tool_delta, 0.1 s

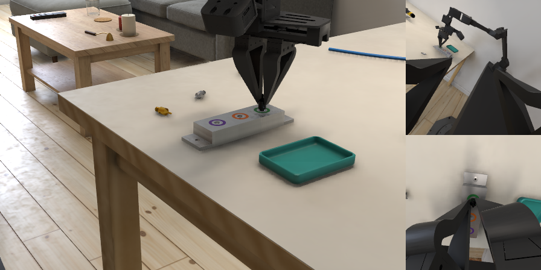R 76 234 657, 1 100 1, 85 0 -53, 8. L -328 49 768, 76 12 -64, -59 -29 -76, 66. Camera 275, 0 40 92, 100 0 0

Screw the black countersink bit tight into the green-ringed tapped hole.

R500500500500500508492 L500500500500500500500
